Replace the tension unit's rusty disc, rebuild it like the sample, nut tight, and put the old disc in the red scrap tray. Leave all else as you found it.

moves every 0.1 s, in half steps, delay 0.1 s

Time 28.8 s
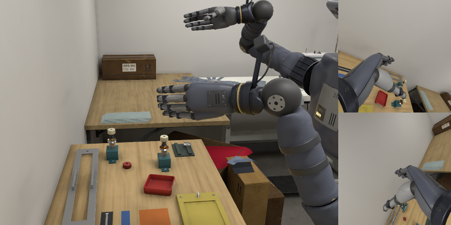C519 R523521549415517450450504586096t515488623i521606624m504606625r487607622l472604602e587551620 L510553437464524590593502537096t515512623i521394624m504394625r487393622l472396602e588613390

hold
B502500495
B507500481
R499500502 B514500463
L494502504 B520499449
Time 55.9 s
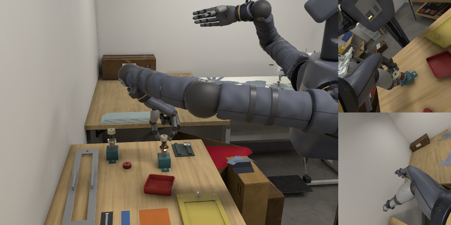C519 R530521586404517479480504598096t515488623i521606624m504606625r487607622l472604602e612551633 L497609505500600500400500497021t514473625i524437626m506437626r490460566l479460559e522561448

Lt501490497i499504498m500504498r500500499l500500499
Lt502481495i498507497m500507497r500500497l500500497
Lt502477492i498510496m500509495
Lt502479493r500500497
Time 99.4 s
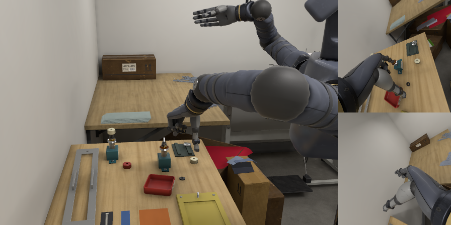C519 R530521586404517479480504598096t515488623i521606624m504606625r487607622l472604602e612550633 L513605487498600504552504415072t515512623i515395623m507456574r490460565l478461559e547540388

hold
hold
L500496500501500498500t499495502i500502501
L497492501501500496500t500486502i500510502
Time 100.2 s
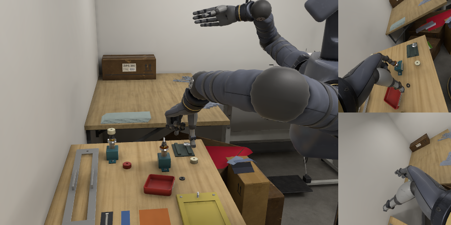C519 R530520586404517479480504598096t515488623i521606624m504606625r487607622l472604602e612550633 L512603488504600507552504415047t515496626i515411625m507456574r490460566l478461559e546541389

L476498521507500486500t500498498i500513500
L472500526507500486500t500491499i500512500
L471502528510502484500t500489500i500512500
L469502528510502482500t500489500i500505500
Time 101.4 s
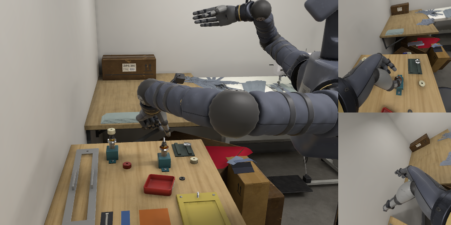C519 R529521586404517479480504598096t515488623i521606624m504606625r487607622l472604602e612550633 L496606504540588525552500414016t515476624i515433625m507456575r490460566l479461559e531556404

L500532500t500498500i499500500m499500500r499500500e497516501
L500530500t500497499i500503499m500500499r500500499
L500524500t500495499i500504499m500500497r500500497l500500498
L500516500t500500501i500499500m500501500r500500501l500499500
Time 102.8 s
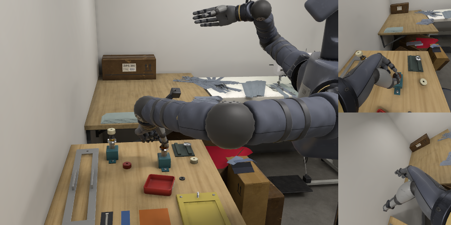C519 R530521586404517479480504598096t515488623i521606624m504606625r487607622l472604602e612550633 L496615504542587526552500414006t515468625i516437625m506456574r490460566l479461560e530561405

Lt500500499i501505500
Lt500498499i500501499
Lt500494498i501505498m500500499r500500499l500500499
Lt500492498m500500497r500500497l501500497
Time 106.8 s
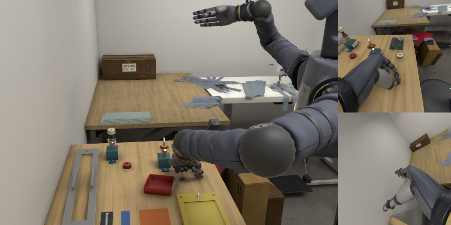C519 R530521586404517479480504598096t515488623i521606624m504606625r487607622l472604602e612550633 L523632488543587526552500415012t515472625i515434626m507456570r490459563l479461557e543565385

Lm500500502r500500502l500500502
Lm500500502l500500502
L500490500m500500502r500501501
L500478500m500500502r500501501
L500460500
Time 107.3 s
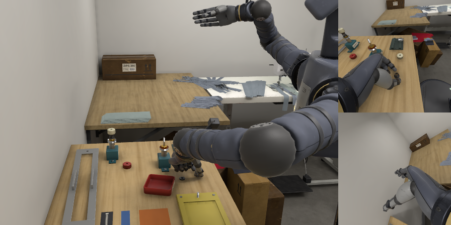C519 R529521586404517479480504598096t515488623i521606624m504606625r487607622l472604602e612550633 L523630488543587526552500415013t515473625i515434626m507456572r490459565l479461559e544564385

L501446498m499500502
L501432498e511472493
L500424500m500500501e510468495
L500430500e510472495
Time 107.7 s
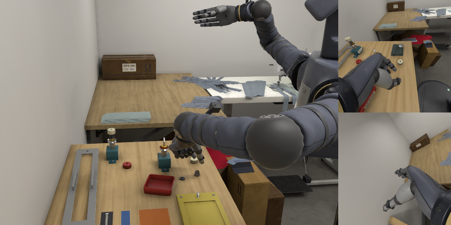C519 R530521586404517479480504598096t515488623i521606624m504606625r487607622l472604602e612550633 L523616488543587526552500415013t515473625i515434626m506456574r490460566l479461560e546558383

L500440500e508478496
L502456501e504484499
L500472500
L500488500
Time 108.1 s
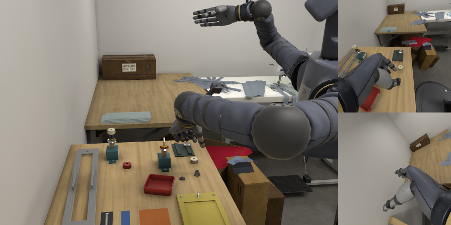C519 R530521586404517479480504598096t515488623i521606624m504606625r487607622l472604602e612550633 L523606488543587526552500415013t515473625i515434626m506456574r490460566l479461560e547554383

hold
L500500500
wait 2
Lt500504501i499494501
Lt500516502i499481502
Lt500529500i500470500
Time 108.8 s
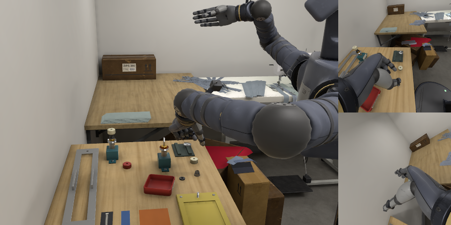C519 R530521586404517479480504598096t515488623i521606624m504606625r487607622l472604602e612550633 L523605488543587526552500415017t515475625i515430627m506456574r490460566l479461560e547554383

Lt500533498i501469497
Lt500524496i501480496
hold
hold
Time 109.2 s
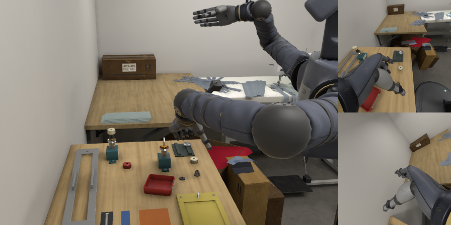C519 R530521586404517479480504598096t515488623i521606624m504606625r487607622l472604602e612550633 L523605488543587526552500415069t515510624i515396624m506456574r490460566l479461560e547554383

hold
hold
hold
hold
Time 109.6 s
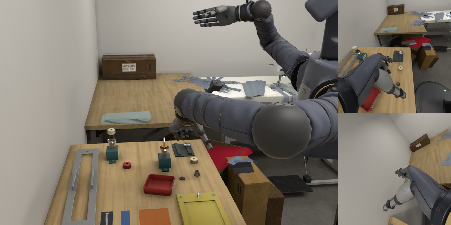C519 R530521586404517479480504598096t515488623i521606624m504606625r487607622l472604602e612550633 L523605488543587526552500415071t515512623i515395624m506456574r490460566l479461560e547554383

L500496500499500502500t500494502i500506502
L497494501499500504500t500485501i500515501
L492494506498500506500t500484498i499515499
L486496510497500508500t500488495i500511495
L480498514495500509500t500491490i500511484
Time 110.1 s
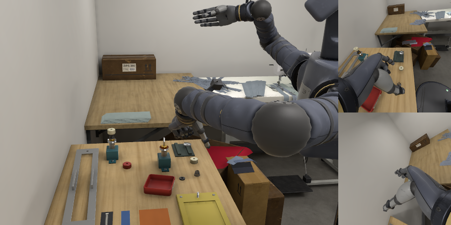C519 R530520586404517479480504598096t515488623i521606624m504606625r487607622l472604602e612550633 L521604489540588525552501415048t515496623i515411624m506456574r490460566l479461560e546553384

L475500519495500509500t501489485i501511484
L469498521494500511500t501488488i501510489
L466498524493498514500t501488492i501510496
L464498526492498516500t501491497i501511499e480472533
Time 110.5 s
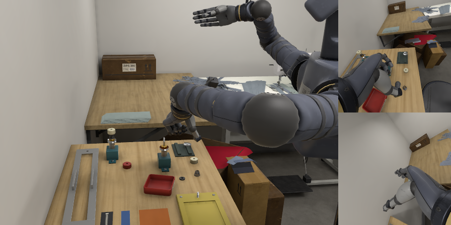C519 R530521586404517479480504598096t515488623i521606624m504606625r487607622l472604602e612550633 L515604493533592521552501415027t516482608i516425608m506456574r490460566l479461560e542550390

L463500527492500516500t501492500i500502500
L461498527492500516500t500499499i500500499m500500499r500500499l500500499
L461500527492500516500t500503500i501503500m499500500r500500501l501500500
L461500527492500518500t500499500r500500501l500500501
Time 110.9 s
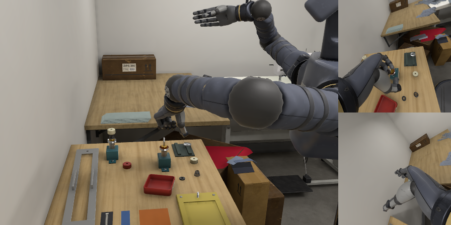C519 R530521586404517479480504598096t515488623i521606624m504606625r487607622l472604602e612550633 L506604499521597515552502415017t517475606i517430607m506456574r490460565l479461559e537545398

L464502524492498518500i500504501l500500501
L472510520492498516500t501496500i500502500
L480520516492500516500t501496500m501500500e489480532
L488528511492500516500t500500499l500500499
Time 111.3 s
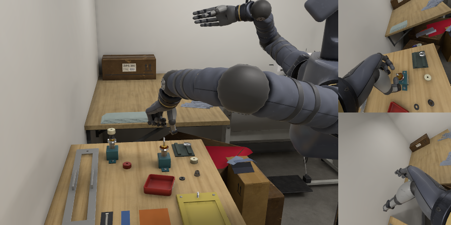C519 R530521586404517479480504598096t515488623i521606624m504606625r487607622l472604602e612550633 L498606504509599509552503415013t517473607i518435608m506456574r490460566l479461560e534541406

L494536504493500514500t500499499i500504499m500500498r500500498l500500498
L499538502494500511500t500501500i500501500m500500501r499500500l500500499
L502536501497500508500t500498499i500502499m500500499r500500499l500500499
L502530501t500498500i500499500m500500501r500500501l500500501
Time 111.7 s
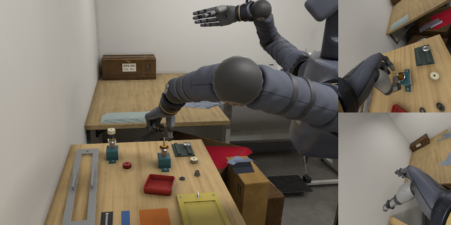C519 R530521586404517479480504598096t515488623i521606624m504606625r487607622l472604602e612550633 L497614505499600504551504414010t517472606i518437607m506457574r490460566l478461559e532540410

L500526500e495504509
L500520500i500499501
L500516500
L500512500
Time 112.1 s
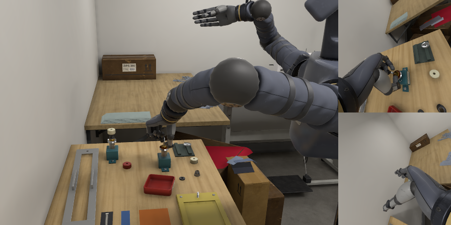C519 R530521586404517479480504598096t515488623i521606624m504606625r487607622l472604602e612550633 L497619505498600504552505414009t517470606i518436608m506457574r490460566l478461560e531542411

L500508500
L500506500
hold
L501502498t500500501
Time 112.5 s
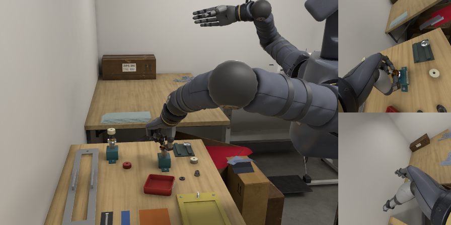C519 R530520586404517479480504598096t515488623i521606624m504606625r487607622l472604602e612550633 L497620505498600505552505414009t517470606i518436608m506456574r490460566l478461560e531542411

hold
Lt500497501i500504500
Lt500496500i500505500
Lt500496500i500505500
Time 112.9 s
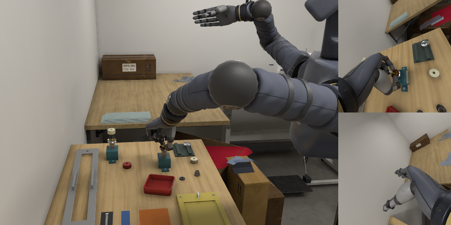C519 R530520586404517479480504598096t515488623i521606624m504606625r487607622l472604602e612550633 L497620505498600504552505414005t517468606i518438608m506457574r490460566l478461560e531542411

Lt500501500i500501499
Lt501499499i501503498m500500499r500500498l501500499
Lm500500497r500500497l501500497
L500502500t500498499r500500497
